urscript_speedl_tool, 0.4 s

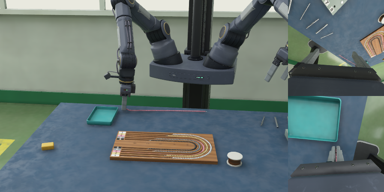R -98 653 1488, -10 99 -1, -5 1 100, 4. L 523 449 1306, -33 93 17, -77 -16 -61, 110. Camera 1494, 0 37 93, 100 1 0

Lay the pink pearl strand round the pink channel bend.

speedl(in_tool([-0.025, -0.007, -0.121, 0.07, 0.55, -0.33]), a=5) # right
rq_move(255) # right
speedl(in_tool([0.000, 0.000, 0.000, 0.00, 0.00, 0.00]), a=5) # left
rq_move(0) # left
